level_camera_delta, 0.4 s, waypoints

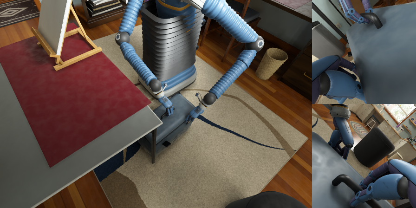R 119 1106 712, 14 98 -16, 64 -21 -74, 6, tips 14 24 146, 18 46 141, 5 45 141, -10 50 138. L 291 1193 709, -13 99 2, 75 9 66, 29, tips 13 -10 144, 15 -71 142, 7 -38 68, -9 -36 58. Camera 1462, 2 81 58, 100 -3 0

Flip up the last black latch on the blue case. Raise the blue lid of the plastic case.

R500498498500500500494t502526497i501483492m500493496r501493497 L502501498489500490485t504469500i503531489m500500499r500500500
